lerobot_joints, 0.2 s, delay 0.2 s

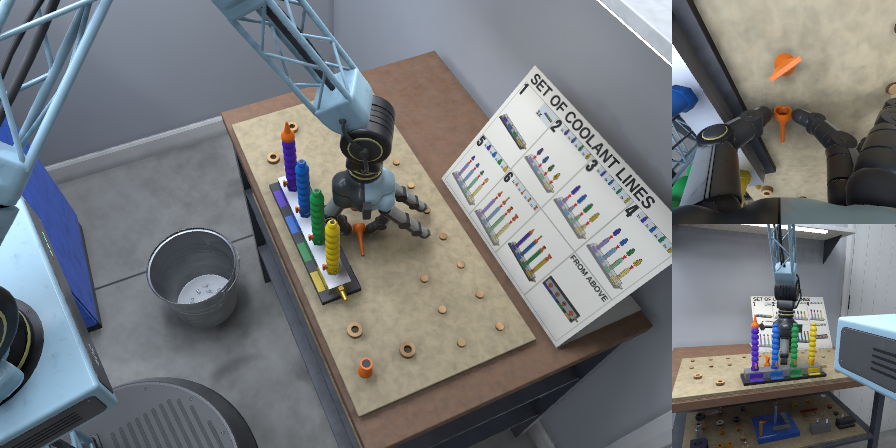R joints -30 52 -34 111 54 35 -12, 671 39 36, 0 2 -100, 87 -48 -1, 26, tips 0 -28 176, 30 125 157, 0 21 178, -30 122 159. Torso joints 581. Base. Camera 297 -450 957, 30 47 -83, 84 -54 0
{"j1.pos": -30.2, "j2.pos": 52.3, "j3.pos": -34.5, "j4.pos": 110.6, "j5.pos": 54.0, "j6.pos": 34.8, "j7.pos": -12.0, "grip.pos": 17, "thumb_x.pos": 0.0, "thumb_y.pos": -28.4, "thumb_z.pos": 176.4, "index_x.pos": 30.3, "index_y.pos": 124.9, "index_z.pos": 156.8, "middle_x.pos": 0.0, "middle_y.pos": 20.9, "middle_z.pos": 178.1, "ring_x.pos": -30.3, "ring_y.pos": 122.0, "ring_z.pos": 159.5, "t1.pos": 581.3, "forward.pos": 0.0, "left.pos": 0.0, "turn_left.pos": 0.0}

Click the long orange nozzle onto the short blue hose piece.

{"j1.pos": -30.4, "j2.pos": 52.4, "j3.pos": -34.6, "j4.pos": 110.6, "j5.pos": 54.1, "j6.pos": 34.2, "j7.pos": -11.9, "grip.pos": 5, "thumb_x.pos": 0.0, "thumb_y.pos": -24.9, "thumb_z.pos": 175.9, "index_x.pos": 30.3, "index_y.pos": 124.4, "index_z.pos": 157.2, "middle_x.pos": 0.0, "middle_y.pos": 17.5, "middle_z.pos": 178.3, "ring_x.pos": -30.3, "ring_y.pos": 125.2, "ring_z.pos": 157.1, "t1.pos": 581.0, "forward.pos": 0.0, "left.pos": 0.1, "turn_left.pos": 0.0}
